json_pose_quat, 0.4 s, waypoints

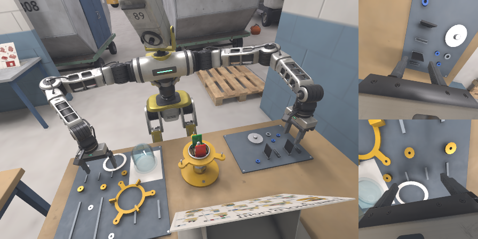R 395 -358 51, 9 1 -100, 1 -100 -1, 110. L 467 482 108, 0 0 -100, -100 -6 0, 54. Base. Camera 928 -24 676, -78 6 -63, 16 98 -10
{"right": {"position": [0.395, -0.358, 0.051], "rotation": [0.006, -0.999, -0.002, -0.045], "gripper": 0.110}, "left": {"position": [0.467, 0.482, 0.108], "rotation": [0.001, 0.727, -0.687, -0.002], "gripper": 0.054}, "base": [0.000, 0.000, 0.000]}

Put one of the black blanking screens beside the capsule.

{"right": {"position": [0.395, -0.357, 0.051], "rotation": [0.006, -0.999, -0.002, -0.043]}, "left": {"position": [0.467, 0.496, 0.104], "rotation": [0.002, 0.710, -0.705, -0.001]}, "base": [-0.001, 0.000, 0.000]}
